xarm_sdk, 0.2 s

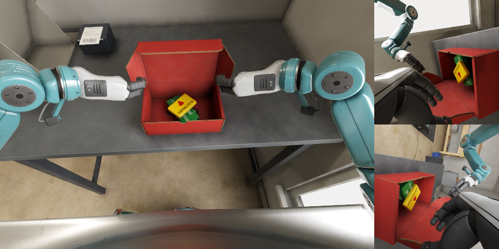R 464 -135 1021, 79 22 -57, -26 96 0, 31, tips 15 23 124, 22 69 125, 4 69 125. L 464 134 1021, 79 -21 -57, 26 97 0, 31, tips 15 -23 125, 21 -69 125, 4 -69 125. Base. Camera 127 -3 1369, 50 -2 -86, -4 -100 0
right.set_servo_cartesian([464.4, -134.9, 1021.3, 179.9, 55.1, -164.8])
right.set_gripper_position(277)
right.move_thumb(15.0, 22.8, 124.2)
right.move_index(21.6, 69.2, 125.2)
right.move_middle(4.2, 69.1, 125.2)
left.set_servo_cartesian([463.8, 133.7, 1021.2, 179.9, 55.2, 165.1])
left.set_gripper_position(273)
left.move_thumb(15.1, -23.4, 124.6)
left.move_index(21.3, -69.2, 125.3)
left.move_middle(4.0, -69.2, 125.3)
base.move(0.0, 0.0, 0.0)

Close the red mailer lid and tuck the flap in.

right.set_servo_cartesian([449.8, -142.7, 1021.3, 179.9, 55.0, -162.2])
right.move_thumb(15.0, 23.8, 124.2)
right.move_index(21.6, 69.8, 125.2)
right.move_middle(4.3, 69.7, 125.2)
left.set_servo_cartesian([450.0, 141.6, 1021.2, 179.9, 55.2, 162.1])
left.set_gripper_position(274)
left.move_thumb(15.2, -23.7, 124.6)
left.move_index(21.5, -69.8, 125.3)
left.move_middle(4.0, -69.9, 125.4)
base.move(0.2, 0.2, 0.0)
